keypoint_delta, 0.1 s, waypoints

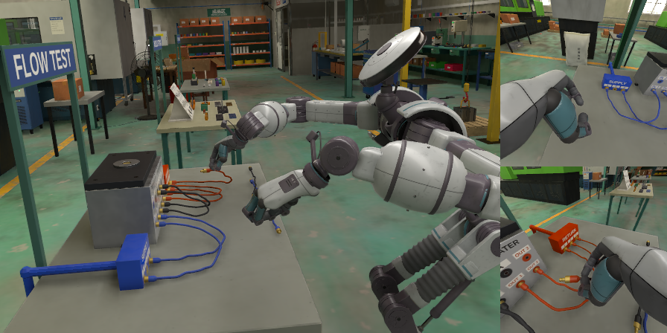R -177 534 1804, -48 85 -22, -32 7 94, 0, tips 24 47 134, 28 64 137, 9 56 79. L 17 445 1064, -26 83 50, 88 -1 47, 9, tips 24 -37 133, 26 -80 135, 8 -54 93. Base. Camera 667, -1 28 96, 100 5 0

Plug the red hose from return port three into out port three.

R475466489498501502506506513t503517490i504483488m500500500 L499499499506500502498501498t500500500i500500500m500500500 B500500500
